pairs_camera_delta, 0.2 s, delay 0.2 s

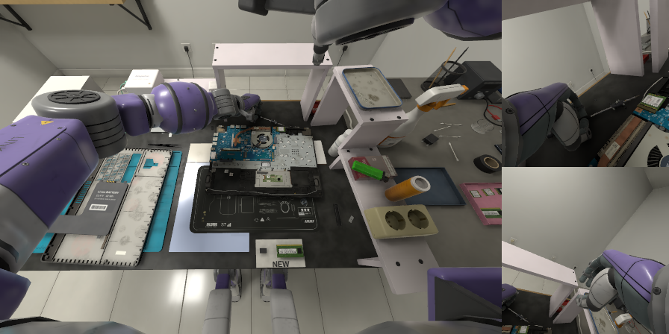R 123 -207 289, 16 7 98, 34 -94 1, 24, tips 15 28 124, 24 67 125, 6 66 125, -10 40 66. L 26 -197 663, 28 34 90, -39 90 -22, 0, tips 17 -40 106, 19 -57 108, 6 -45 62, -10 -44 55. Base. Head 0 63. Camera 500, 0 -45 -89

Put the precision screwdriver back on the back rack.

R: position x=+0 y=+0 z=+0 grip=-1 thumb thumb_x=+0 thumb_y=+0 thumb_z=+0 index index_x=+0 index_y=+0 index_z=+0 middle middle_x=+0 middle_y=+0 middle_z=+0 ring ring_x=+0 ring_y=+0 ring_z=+0 | L: position x=+0 y=+0 z=+0 grip=+3 thumb thumb_x=+0 thumb_y=+5 thumb_z=+1 index index_x=-1 index_y=-5 index_z=+0 middle middle_x=+0 middle_y=+0 middle_z=+1 ring ring_x=+0 ring_y=+0 ring_z=+1 | head pan=+0.0 tilt=-0.1
